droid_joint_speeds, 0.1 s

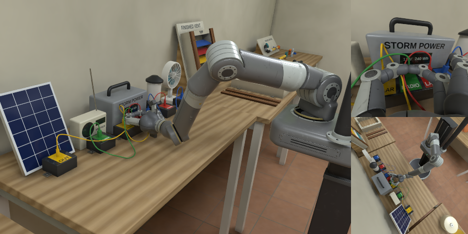R joints -52 72 -32 105 71 -70 121, 766 134 82, 97 -22 -4, -22 -97 3, 0, tips 0 -13 156, 30 104 171, 0 5 158, -30 104 172. Torso joints 795. Base. Camera -93 1257 646, 46 -81 -37, -85 -52 9

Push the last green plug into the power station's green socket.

[-0.02, 0.05, -0.02, -0.03, 0.05, -0.04, -0.08, 0.87, 0.000, -0.011, 0.000, 0.000, 0.032, -0.030, 0.000, 0.022, 0.005, 0.000, 0.008, -0.011, 0.001, 0.000, 0.000, 0.00]
